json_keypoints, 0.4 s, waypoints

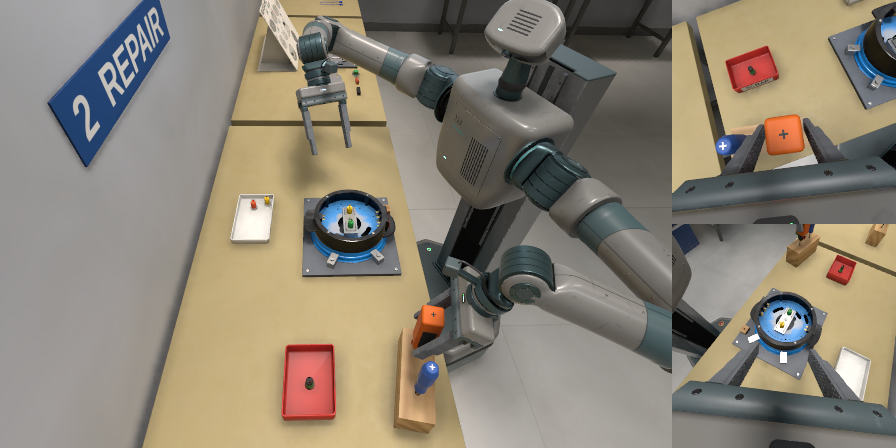R 456 -172 215, 1 57 -82, 100 -3 0, 91. L 498 385 151, 35 -23 -91, -56 -83 -1, 70. Base. Camera 809 615 839, -29 -61 -74, -92 40 3
{"right": {"points": [454.1, -240.7, 313.3, 400.4, -170.3, 215.1, 511.3, -173.2, 215.0]}, "left": {"points": [455.8, 412.3, 260.2, 472.7, 347.7, 150.9, 522.7, 422.3, 151.5]}, "base": [0.0, 0.0, 0.000]}

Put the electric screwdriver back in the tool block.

{"right": {"points": [453.9, -240.7, 313.4, 400.3, -170.3, 215.2, 511.2, -173.1, 215.2]}, "left": {"points": [434.4, 425.7, 314.8, 451.4, 361.2, 205.4, 501.5, 435.8, 206.1]}}
